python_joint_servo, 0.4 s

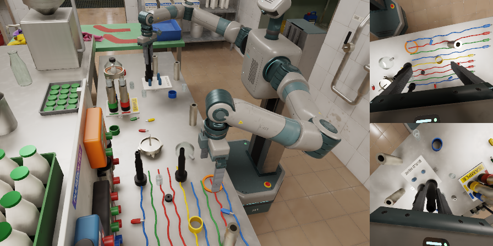R joints 105 50 -99 91 -80 92 -95, 643 -354 188, 0 0 -100, 71 71 0, 29. L joints 104 76 -82 87 93 -112 12, 518 613 258, 0 0 -100, 0 100 0, 128. Torso joints 600. Base. Camera 717 1108 888, -17 -75 -64, -98 19 4
right.servo_j([1.837, 0.873, -1.731, 1.583, -1.400, 1.610, -1.655])
right.gripper.move(0.029)
left.servo_j([1.819, 1.322, -1.433, 1.522, 1.617, -1.949, 0.217])
left.gripper.move(0.128)
torso.move(0.600)
base.move(0.000, 0.000, 0.000)

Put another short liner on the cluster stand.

right.servo_j([1.824, 0.878, -1.734, 1.588, -1.413, 1.595, -1.655])
right.gripper.move(0.023)
